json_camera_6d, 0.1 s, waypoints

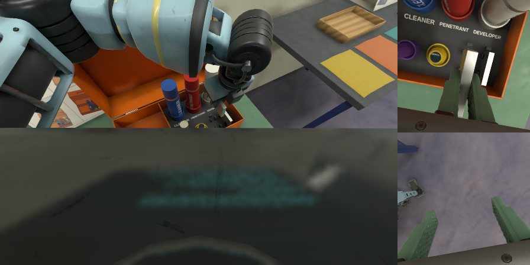R 671 210 233, 1 40 92, 96 26 -13, 71. L 63 -97 422, -10 23 97, 89 -42 19, 12. Base. Head 0 66. Camera 523, 0 -41 -91
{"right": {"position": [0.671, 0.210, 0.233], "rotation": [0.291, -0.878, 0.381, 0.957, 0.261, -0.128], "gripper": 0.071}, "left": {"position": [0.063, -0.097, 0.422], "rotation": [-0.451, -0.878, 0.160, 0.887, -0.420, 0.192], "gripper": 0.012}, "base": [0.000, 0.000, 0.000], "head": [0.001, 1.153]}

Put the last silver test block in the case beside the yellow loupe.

{"right": {"position": [0.670, 0.210, 0.233], "rotation": [0.295, -0.881, 0.370, 0.955, 0.267, -0.127], "gripper": 0.071}, "left": {"position": [0.070, -0.083, 0.462], "rotation": [-0.451, -0.879, 0.156, 0.887, -0.423, 0.183], "gripper": 0.008}, "base": [0.000, 0.000, 0.000], "head": [0.004, 1.150]}
